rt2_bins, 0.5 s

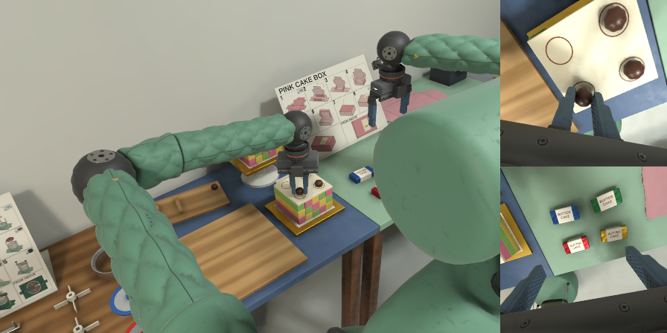R 794 -425 1023, 0 0 -100, 11 -99 0, 110. L 751 -102 901, 0 0 -100, -49 -87 0, 23. Camera -81 269 1642, 79 -22 -58, -35 -93 -12

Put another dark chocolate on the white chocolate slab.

0 128 129 128 128 128 128 1 129 128 124 128 129 128 167
